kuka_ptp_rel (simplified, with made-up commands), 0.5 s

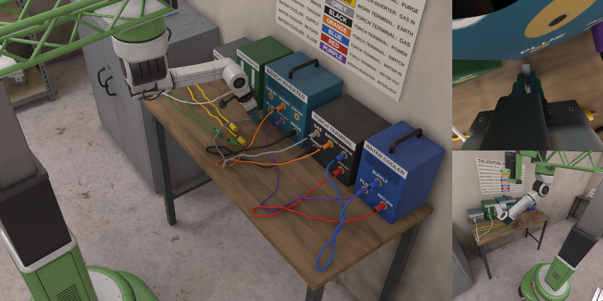R joints -74 46 93 90 -47 -67 -1, 815 88 837, 34 -11 -94, -29 -96 1, 15. Torso joints 543. Base. Camera -205 -1037 2085, 45 58 -68, 78 -63 -2

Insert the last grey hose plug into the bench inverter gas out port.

PTP_REL {A1 -0.72, A2 1.49, A3 -0.18, A4 4.66, A5 -0.46, A6 -3.70, A7 -2.67}
GRIP(0.0)
SET_base({forward 0.4, left 0.1, turn_left 0.00})
